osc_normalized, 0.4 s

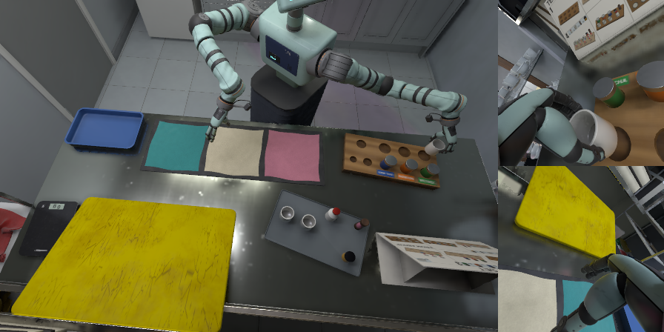R 557 63 195, 0 0 -100, 100 0 0, 81, tips 13 -10 103, 18 89 104, 3 90 105. L -74 759 111, 0 0 -100, -32 -95 0, 47, tips 12 -6 104, 17 -65 105, 3 -66 105. Base. Camera 906 530 1055, -33 -29 -90, -68 73 1

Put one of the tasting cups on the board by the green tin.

[0.000, 0.000, 0.000, 0.000, 0.000, 0.000, -1.00, 0.000, 0.000, 0.000, 0.000, 0.000, 0.000, 0.000, 0.000, 0.000, -0.008, 0.002, -0.189, 0.000, 0.000, 0.000, 0.20, 0.000, 0.000, 0.000, 0.000, 0.000, 0.000, 0.000, 0.000, 0.000, 0.000, 0.000, 0.000]
